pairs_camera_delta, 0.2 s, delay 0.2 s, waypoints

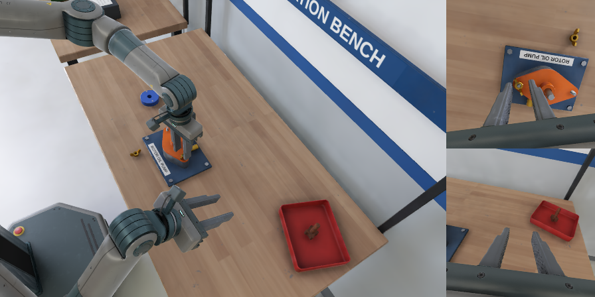R -5 148 779, 62 -3 78, 57 70 -43, 46. L -129 9 984, -7 57 82, -74 -58 34, 34. Camera 910, 8 -57 -82

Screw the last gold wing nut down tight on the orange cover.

R: position x=+0 y=-1 z=+0 | L: position x=-46 y=-21 z=-13 rotation rx=+3.1 ry=-25.1 rz=-35.7
